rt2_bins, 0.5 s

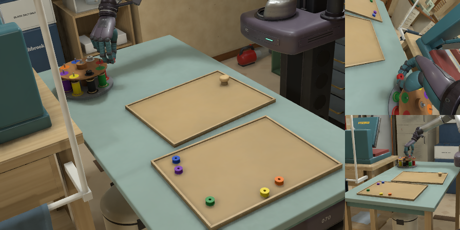R 601 -197 918, 0 1 -100, 72 70 0, 14, tips 15 33 124, 23 62 125, 6 62 125, -10 42 56, -22 41 51. Base. Camera 1058 1156 1501, -38 -77 -51, -87 49 -10

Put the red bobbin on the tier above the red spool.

0 130 52 117 129 128 109 254 128 128 128 129 129 129 128 128 128 127 129 127 128 128 128 128 128 128
